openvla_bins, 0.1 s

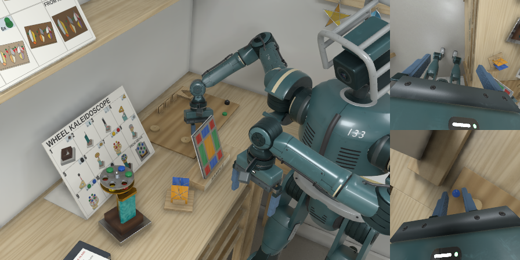R 17 34 1792, 3 95 30, -96 11 -25, 33. L 149 174 1137, -6 80 60, -69 -46 55, 110. Base. Camera 1145, 6 -80 -60

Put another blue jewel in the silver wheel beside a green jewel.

128 131 129 128 128 128 76 128 128 128 128 128 128 255 128 128 128
